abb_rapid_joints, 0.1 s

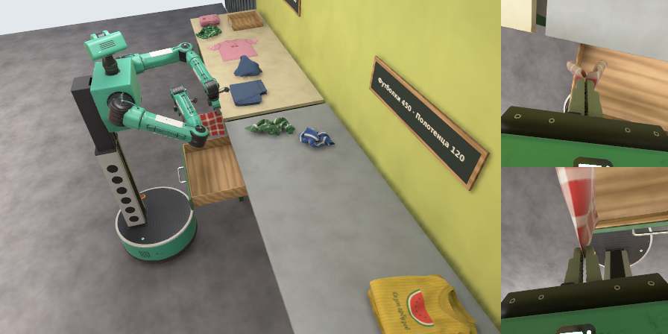R joints 66 17 -84 123 67 -90 103, 366 53 1024, -1 21 -98, 0 -98 -21, 6. L joints 89 18 -102 95 78 -88 79, 586 50 1025, 11 21 -97, 2 -98 -20, 2. Torso joints 760. Base. Camera 423 -1884 2297, 13 73 -68, 97 -23 -6
T_ROB_R: MoveAbsJ [65.7,17.2,-83.7,123.3,67.3,-89.8,102.6], vmax, fine, tool0;
T_ROB_R: g_MoveTo 5.7;
T_ROB_L: MoveAbsJ [88.6,18.1,-101.6,94.8,78.4,-88.3,78.9], vmax, fine, tool0;
T_ROB_L: g_MoveTo 2.1;
Set_torso [760.1];
Set_base [0.0,0.0,0.0];

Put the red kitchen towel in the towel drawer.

T_ROB_R: MoveAbsJ [66.1,17.2,-83.5,123.4,67.8,-89.8,102.6], vmax, fine, tool0;
T_ROB_R: g_MoveTo 7.2;
T_ROB_L: MoveAbsJ [89.2,18.0,-102.0,94.7,79.0,-88.1,78.9], vmax, fine, tool0;
T_ROB_L: g_MoveTo 0.0;
Set_torso [744.5];
